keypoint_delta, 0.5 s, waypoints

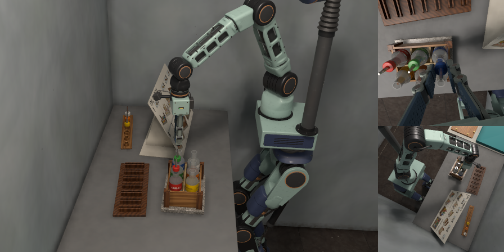R -7 888 1400, 0 100 0, -15 0 99, 24. Base. Camera 1110, 2 51 86, 100 -4 0

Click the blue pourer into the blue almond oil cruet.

R504509497496500523502500476 B500500500
